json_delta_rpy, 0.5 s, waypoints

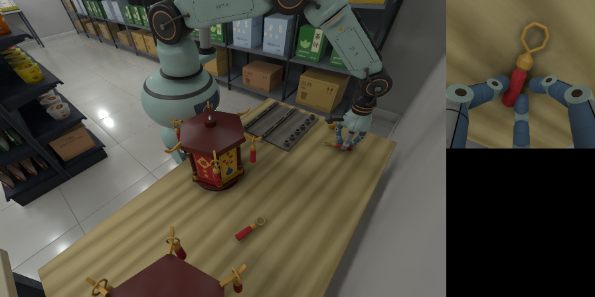R 597 187 9, 0 1 -100, -3 100 1, 21, tips 0 -23 148, 17 10 146, -11 8 149. Base. Camera 592 -515 562, -47 55 -69, 80 59 -8

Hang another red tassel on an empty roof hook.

{"arm": {"position": {"x": -10.3, "y": -4.5, "z": 18.4}, "rotation": {"roll": -1.9, "pitch": 1.6, "yaw": 2.5}, "grip": 0.00, "thumb": {"thumb_x": 0.0, "thumb_y": 15.0, "thumb_z": -6.0}, "index": {"index_x": -12.3, "index_y": -7.0, "index_z": -6.2}, "middle": {"middle_x": 17.1, "middle_y": -12.4, "middle_z": -11.8}}, "base": {"forward": 0.0, "left": -0.1, "turn_left": 0.0}}
